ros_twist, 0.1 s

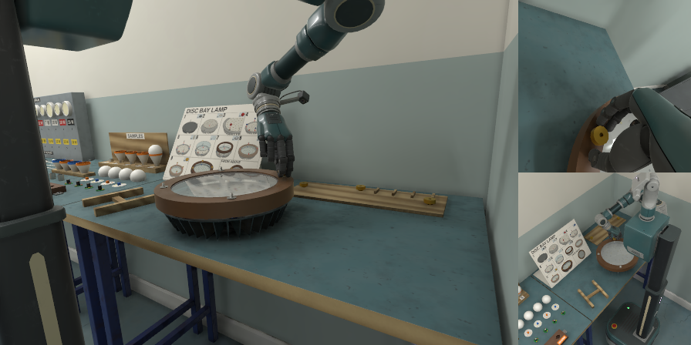R 374 -199 103, 0 0 -100, -73 -69 0, 32, tips 15 23 125, 24 70 125, 6 70 125, -10 40 66, -21 39 60. Base. Camera -248 -545 249, 82 54 -21, 54 -84 -5

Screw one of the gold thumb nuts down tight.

twist: {linear: {x: 0.000, y: 0.000, z: 0.000}, angular: {x: 0.00, y: 0.00, z: 0.00}}
gripper: {position: 0.032}
thumb: {thumb_x: 0.000, thumb_y: 0.000, thumb_z: 0.000}
index: {index_x: 0.000, index_y: 0.000, index_z: 0.000}
middle: {middle_x: 0.000, middle_y: 0.000, middle_z: 0.000}
ring: {ring_x: 0.000, ring_y: 0.000, ring_z: 0.000}
little: {little_x: 0.000, little_y: 0.000, little_z: 0.000}
cmd_vel: {linear: {x: 0.000, y: 0.000}, angular: {z: 0.00}}
